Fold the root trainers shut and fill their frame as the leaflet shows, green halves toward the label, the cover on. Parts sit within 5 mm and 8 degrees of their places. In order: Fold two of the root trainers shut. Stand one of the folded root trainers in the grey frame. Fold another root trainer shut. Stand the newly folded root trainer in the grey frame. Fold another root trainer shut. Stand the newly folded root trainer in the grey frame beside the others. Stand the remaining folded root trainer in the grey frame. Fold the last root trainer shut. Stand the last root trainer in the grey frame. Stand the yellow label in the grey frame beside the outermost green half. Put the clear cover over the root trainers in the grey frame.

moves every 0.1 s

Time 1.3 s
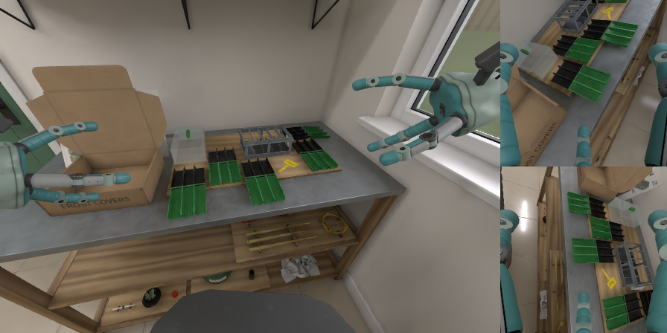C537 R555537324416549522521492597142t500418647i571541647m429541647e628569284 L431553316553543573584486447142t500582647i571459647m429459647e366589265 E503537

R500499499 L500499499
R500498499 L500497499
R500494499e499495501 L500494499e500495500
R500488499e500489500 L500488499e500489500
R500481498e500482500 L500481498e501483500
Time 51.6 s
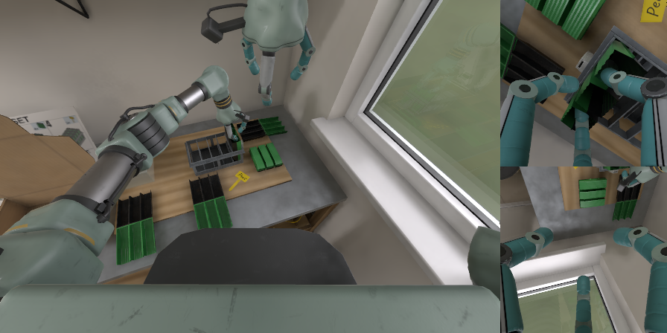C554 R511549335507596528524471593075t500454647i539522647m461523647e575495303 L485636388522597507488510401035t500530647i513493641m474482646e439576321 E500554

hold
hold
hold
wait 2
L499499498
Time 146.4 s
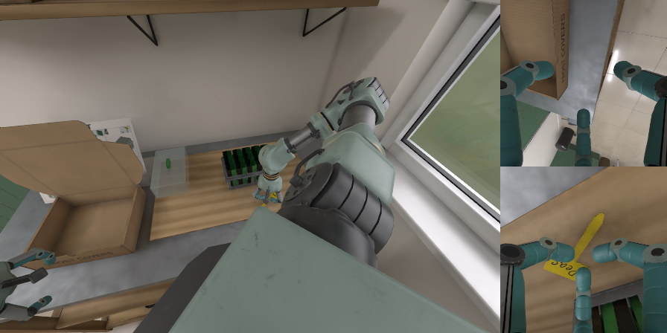C548 R519667353500600500426500567022t500481633i516509632m483509633e571561356 L382619267484595528572531438075t500546647i539477647m461477647e379573182 E443548

R500511499
R500506499
R500503499
hold
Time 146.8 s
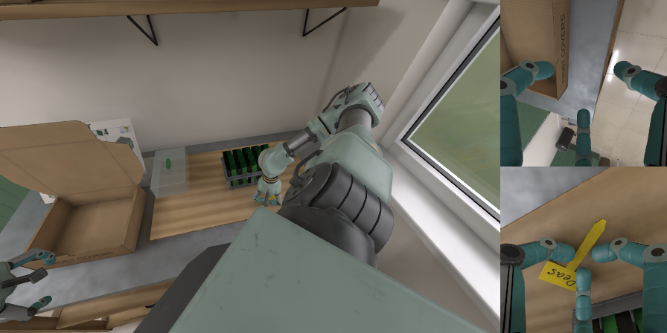C548 R519670353500600500426500567022t500481633i516509632m483509633e570563356 L382619267484595528572531438075t500546647i539477647m461477647e379573182 E443548

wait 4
R501500499
hold
hold
Rt500502500i499499500m501499500
Rt500505500i496498500m504498500
hold
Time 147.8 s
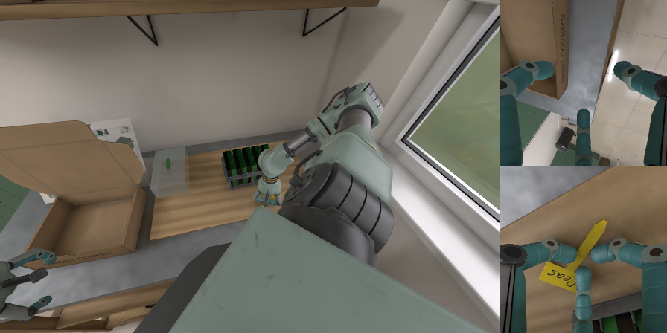C548 R519671353500600500426500567017t500484633i515508632m485508632e570563356 L382619267484595528572531438075t500546647i539477647m461477647e379573182 E443548

R500500499t500504500i496498500m504498500
Rt500504500i496498500m504498500
Rt500499500i496497500m499500500
Ri495497500m499500500
Ri497498499
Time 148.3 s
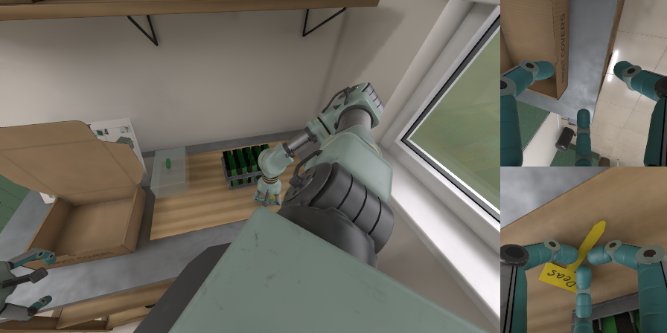C548 R518670353500600500426500567014t500484633i511507633m486508633e570563356 L382619267484595528572531438075t500546647i539477647m461477647e379573182 E443548

R502500499500501500500t500503498i498498498m504498498
R502500499t500505498i497498497m506497497
hold
Rm503497498
Ri498496498
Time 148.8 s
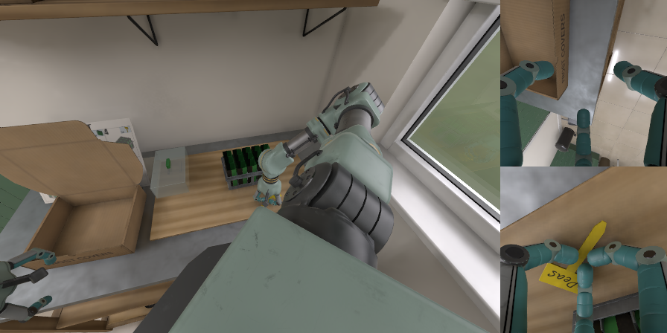C548 R519671353500600500427500568011t500485632i510508632m490508632e570563356 L382619267484595528572531438075t500546647i539477647m461477647e379573182 E443548

R501500499m501496498
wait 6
Ri499495498m500495498
hold
hold
R501497499
R501494499
R501492499
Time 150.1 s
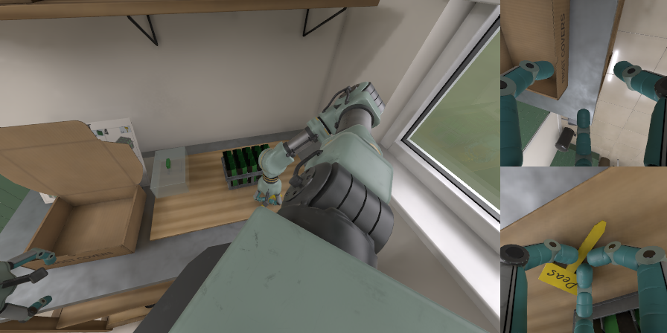C548 R519670353500600500427500568011t500484633i510507632m490507631e570563356 L382619267484595528572531438075t500546647i539477647m461477647e379573182 E443548

R500489499
R500484498i497498498m503498499
R500478498501498502500
R501473498502491506500
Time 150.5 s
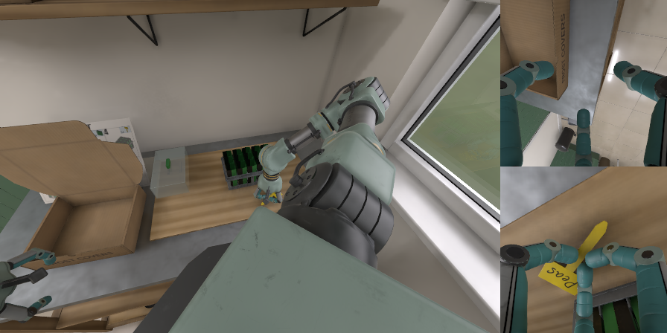C548 R519665352499600500426499567008t500485633i508506630m491507631e571560356 L382619267484595528572531438075t500546647i539477647m461477647e379573182 E443548

R502468498504483510500
R504463498507475515500t500505497i499498499m502496498
R505457499509469518500
R506453502512465519500
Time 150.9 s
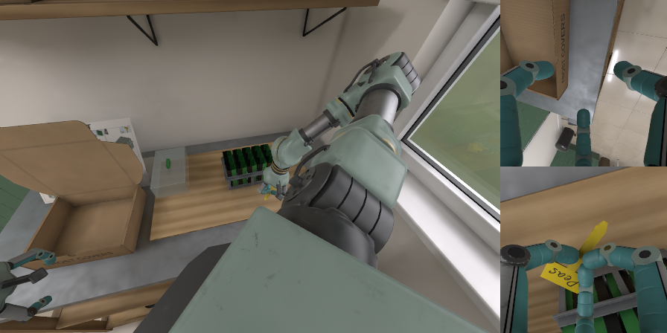C548 R519653353482598505412481543006t500486633i507504629m492508631e577546352 L382619267484595528572531438075t500546647i539477647m461477647e379573182 E443548

R507451505514462520500
R507453508516462519500
R507455510517462519500
R507457513518462519500
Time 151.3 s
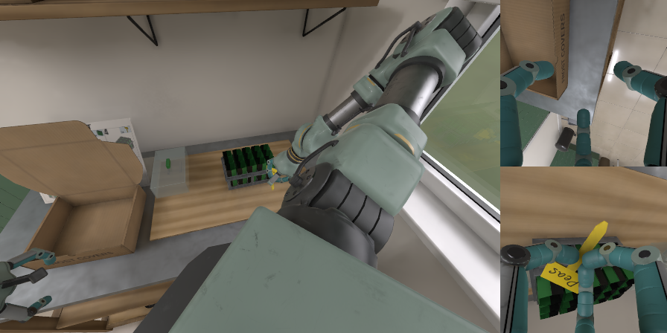C548 R521638356458590509409458498006t500486633i507503629m492508631e583527343 L382619267484595528572531438075t500546647i539477647m461477647e379573182 E443548

R508459516519462519500
R509460518520463519500
R509462520521463519500
R509464522522464519500
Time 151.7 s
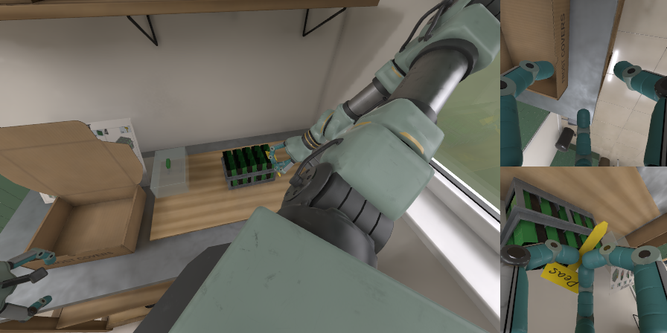C548 R523625363436577506431446452006t500486633i507503629m492508631e585518337 L382619267484595528572531438075t500546647i539477647m461477647e379573182 E443548

R510465523522465520500t500504498m502494498e511507493
R510467526522466521500
R510468528523467522500
R509471531523468524500
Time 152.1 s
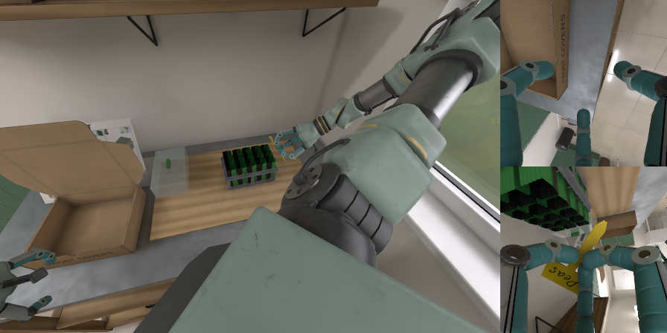C548 R525614372420559495469452418006t500485634i507503629m492507631e589522335 L382619267484595528572531438075t500546647i539477647m461477647e378573182 E443548

R508472533524470526500
R508475535524473528500
R507477536524476530500
R506481534522481530500
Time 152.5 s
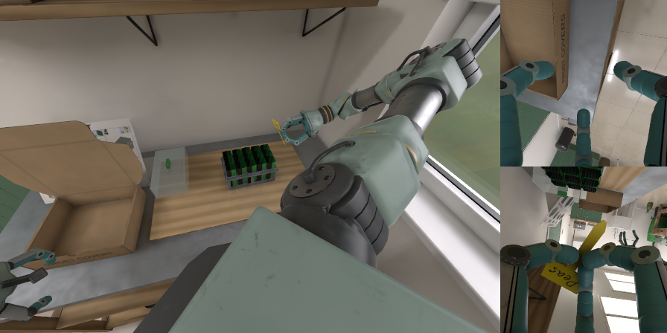C548 R528606383408535481510473404006t500485634i507503629m492507631e590537340 L382619267484595528572531438075t500546647i539477647m461477647e378573182 E443548

R504485530520486528500
R503488524516491524500
R502491519513495519500
R501493512509497513500
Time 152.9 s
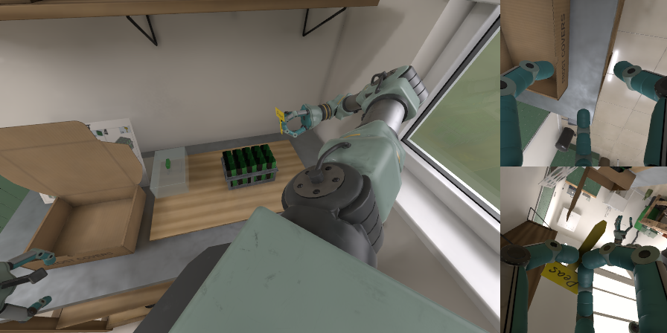C548 R529602392404514475525495403006t500485634i507503629m492507631e582551348 L382619267484595528572531438075t500546647i539477647m461477647e378573181 E443548

R500495506506499508500
R500497502
Rt500505496m502496498
hold
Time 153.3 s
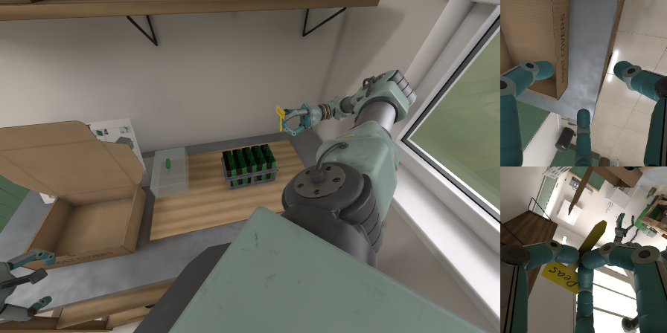C548 R528601393404510475525500403006t500486634i507503629m492508631e580554351 L382619267484595528572531438075t500546647i539477647m461477647e378573182 E443548

hold
hold
R500502498e498506501 L500502499e500504502
R500508498e498512501 L501508499e500510502
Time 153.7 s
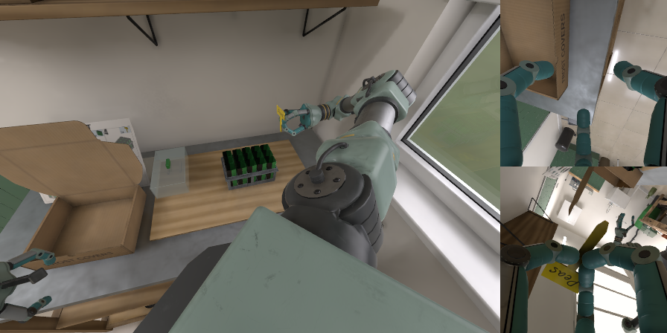C548 R528602393404510475525500403006t500486633i507503629m492508631e579554351 L382619267483595528572531438075t500546647i539477647m461477647e378573182 E443548

R500516498e497520502 L501517499e500519502
R501524498e496527503 L501525498e500526502
R501531498e495533503 L500532498e501532501
R500530499e496533503 L500531498e501531501
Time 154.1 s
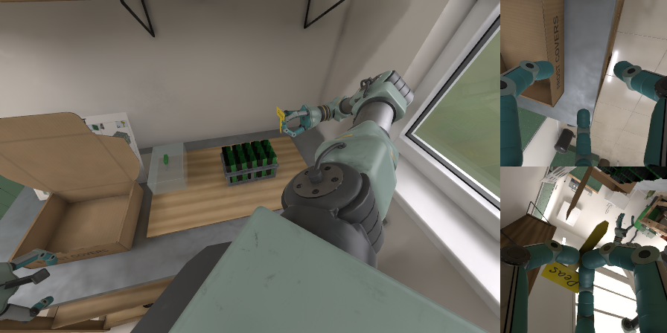C548 R529603393404510475525499403006t500486633i507503629m492508631e579554351 L382621267484595528572531438075t500546647i539477647m461477647e379573182 E443548

R500525499501500501500e497530502 L500527499e500528501
R500523498e498528501 L500524499e500526502
R501524498e498527501 L501524498e500526502
R500523498500500500500e499527501 L501523498e500525502
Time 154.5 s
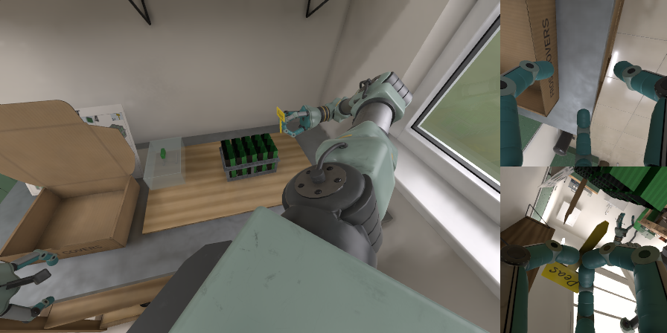C548 R529603393404510475525500403006t500486633i507503629m492508631e578554351 L382621267484595528572531438075t500546647i539477647m461477647e379574182 E443548

R500523498e498526501 L501523499e500525502
R500521498e499525501 L500522499e500524502
R500521498e498525501 L500522499e500524502
R500520499e499524501 L500521499e500523502
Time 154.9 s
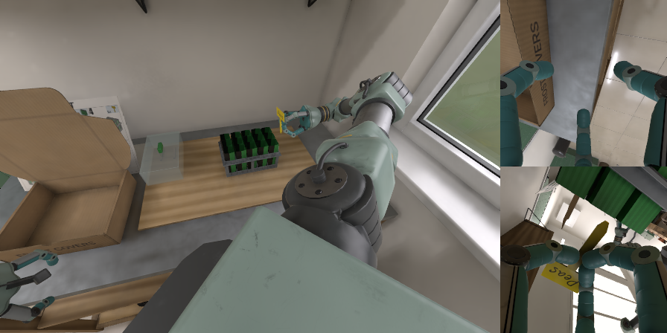C548 R528603393404510475525500403006t500486633i507503629m492508631e579555351 L382621267484595528572531438075t500546647i539477647m461477647e379574182 E443548

R500522499e498525502 L500522498e500524502
R500522499e498526501 L500523499e500525502
R500521498t500504498m501494497e500525500 L500521499e499523502
R500514498e502521498 L500515499e499519502
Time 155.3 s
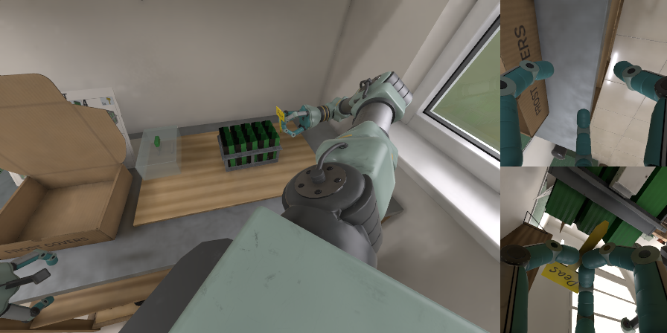C548 R528603393404510475525500403006t500486633i507503629m492508631e579554351 L382621267484595528572531438075t500546647i539477647m461477647e379573182 E443548

R501507498
Rt500504497i499500500m502497499 L501501498
Rt500502499m502500500
R500498498t500503501i499500503m501500503
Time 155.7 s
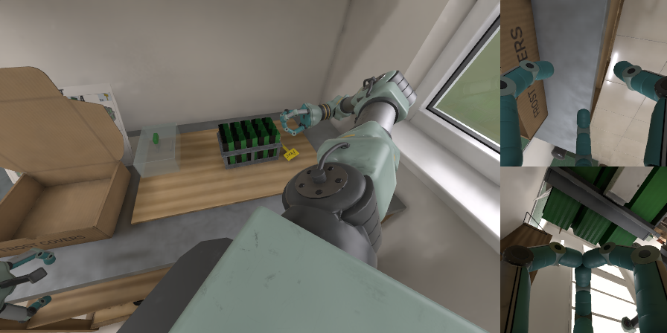C548 R529601393404510475525500403001t500490631i507503630m493504630e580554351 L382619267484595528572531438075t500546647i539477647m461477647e378573182 E443548

Rt500503502i498500503m502500503 L500500499
Rt500504501m503499502
Rt500503500m502499500
Rt500503497i496498497m504498497
Rt500504497m504497497
R501498499500500499500
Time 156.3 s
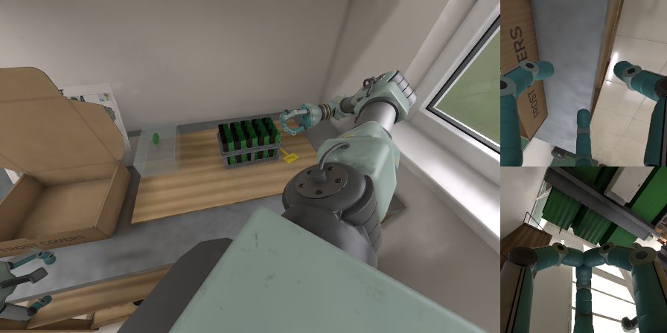C548 R528601393404510475525500403000t500492633i506504633m493504633e580554351 L382619267484595528572531438075t500546647i539477647m461477647e378573182 E443548

R503498499501500497500t500503498i496498498
R508496498502500493500
R513494497503500487500
R520492497505500480500
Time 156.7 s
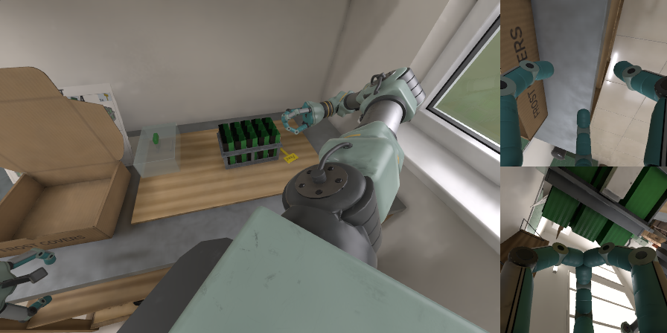C548 R531601393405519475526500403000t500492633i506504633m493504633e582552349 L382619267484595528572531438075t500546647i539477647m461477647e378573182 E443548

R525490497506500474500
R528489498507500471500
R529489498508500470500
R526490498507500473500
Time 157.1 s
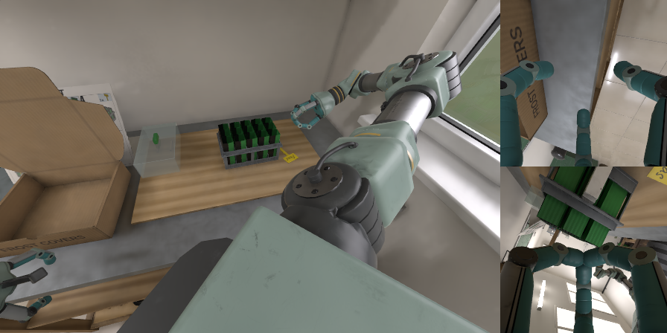C548 R540599393416550478525499403000t500492633i506504633m493504633e589542342 L382619267484595528572531438075t500546647i539477647m461477647e378574182 E443548

R522491498506500477500
R515493498504500484500
R509495499503500490500
R504497499
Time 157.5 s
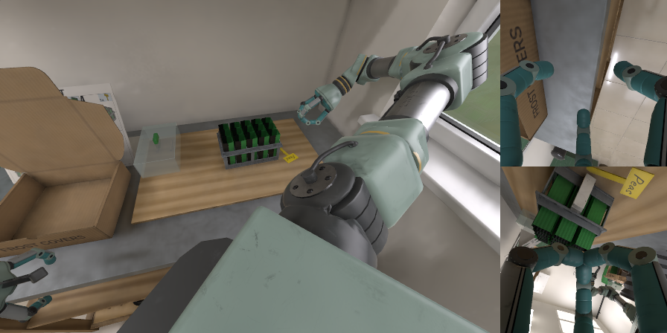C548 R546597393427566481525499403000t500492633i506504633m493504633e591534338 L382619267484595528572531438075t500546647i539477647m461477647e378574182 E443548

hold
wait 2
R500499498500500500500t500501500i498499500m502499500
Rt500489508i512506510m490505508
Rt500465516i534519518m469517518
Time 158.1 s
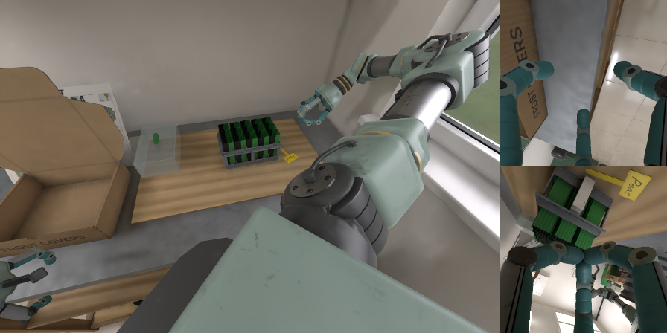C548 R546597393428566481525499403011t500486639i512506639m489506638e591533338 L382619267484595528572531438075t500546647i539477647m461477647e378574182 E443548

Rt500441515i549528516m445532514
Rt500448507i551530504m452528506
Rt500464498i535521496m468519497
Rt500480495i519511494m482510495
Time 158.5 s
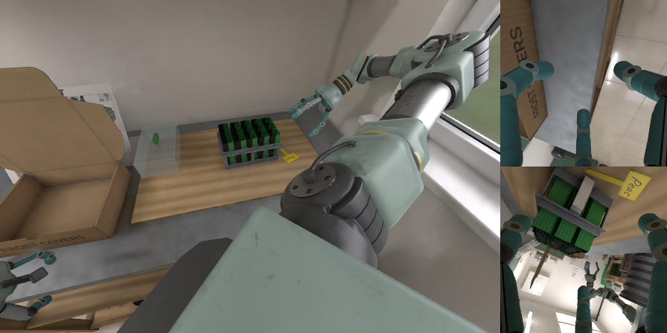C548 R546597393428566481525499403133t500426649i566538649m436537649e591533338 L382619267484595528572531438075t500546647i539477647m461477647e378574182 E443548

hold
Rt500494498m495503498
Rt500500499i499500500m500500499
Rt500516500i491495500m508496500
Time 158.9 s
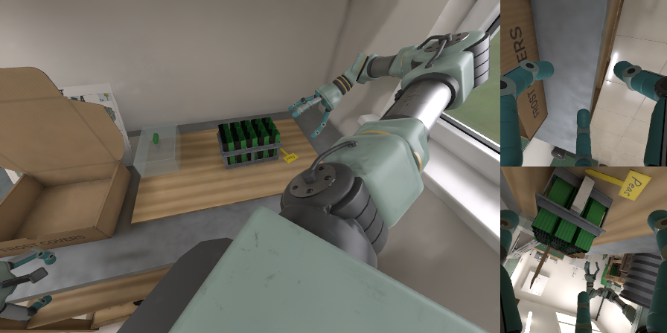C548 R546597393428566481525499403142t500420647i570540647m431540647e591533338 L382619267484595528572531438075t500546647i539477647m461477647e378574182 E443548

R500498498502500500500t500515500i489494500m510494500
R500498497505500499500t500511500i490494500m510495500
R501498496509500498500t500505500i491495500m509495500
R501499494514500497500i490494500m509495500
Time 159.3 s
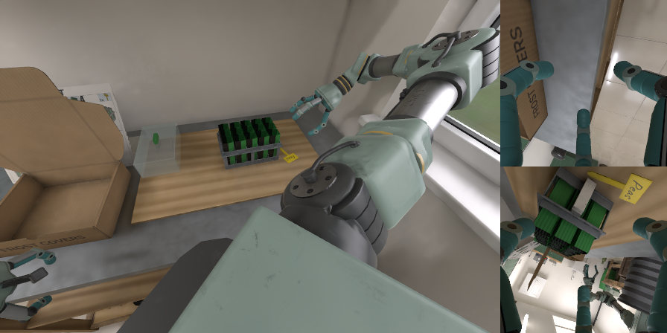C548 R546598393429568485525505403114t500435647i556532647m443533647e592532336 L382619267484595528572531438075t500546647i539477647m461477647e378574182 E443548

R501499493519499497500t500504500i490494500m509495500
R500501492524499496500t500505500i490494500m509495500
R500501491529500495500t500507500i490494500m509495500
R500503489533501492500t500508500i490494500m509495500
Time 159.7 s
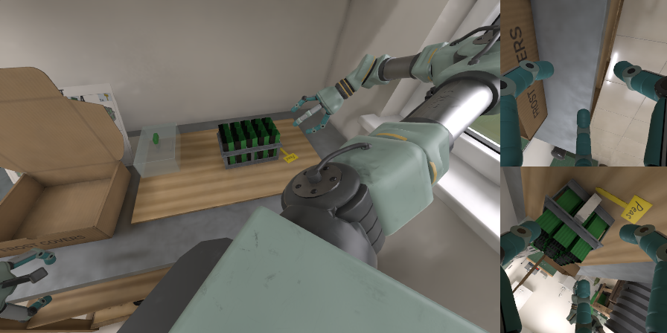C548 R546599391432573504527530408092t500442647i544525647m454527647e598528327 L382619267484595528572531438075t500546647i539477647m461477647e378574182 E443548

R500504488536502491500t500508500i490494500m510494500
R499508486534503488500t500508500i490494500m510494500e519490457
R499512486532504485500t500508500i489494500m510494500e509484469
R498515486526504483500t500509500i489494500m511494500
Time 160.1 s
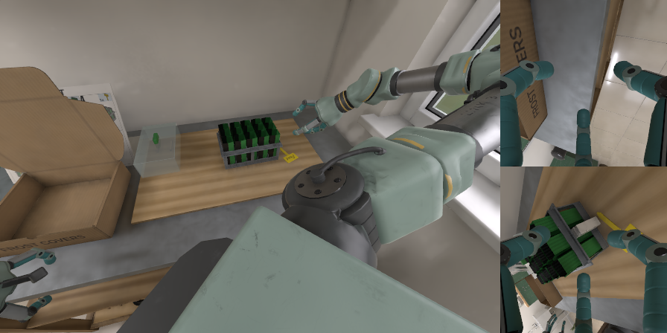C548 R546602388444575535530558424066t500452647i532518647m466520647e605524313 L382619267484595528572531438075t500546647i539477647m461477647e378574183 E443548

R498516488517503482500t500512500i489494500m511494500
R498516489508502481500t500512500i490495500m511493500
R498517490502502481500t500513499i495497499m505497499
R497520491498501481500t500513499i496498499m506497499
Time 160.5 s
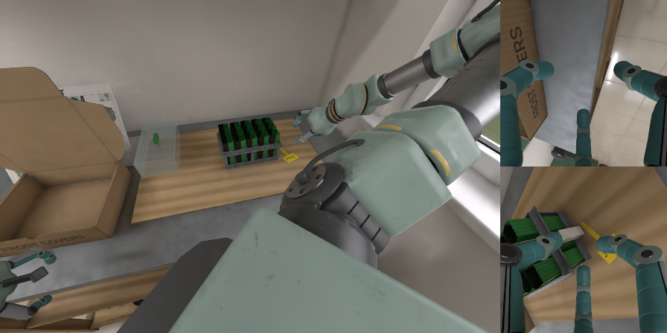C548 R546608385461581544541558429040t500467647i522513647m476514647e594508318 L382619267484595528572531438075t500546647i539477647m461477647e378574183 E443548

R494527493496500483500t500502499i497498499m503498499
R492532496495499486500t500502499i493496498m508495498
R490533500497499492500t500504500i500500501m501499500
R491528503499500497500t500504501
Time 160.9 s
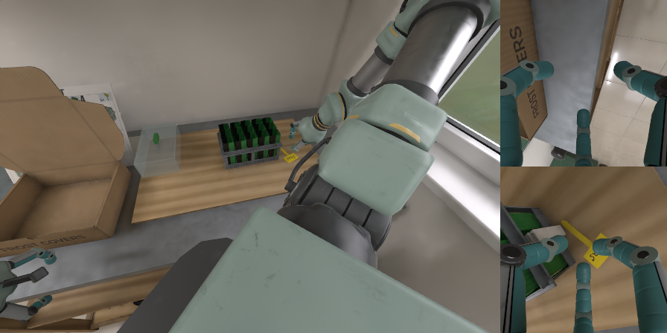C548 R544619384474588540549548427030t500473646i518511646m481511646e574501335 L382619267484595528572531438075t500546647i539477647m461477647e379574182 E443548

R493518503t500503501i503502501
R496509502i500500499m501500500
R498503500t500503500i501500500m500500501
hold
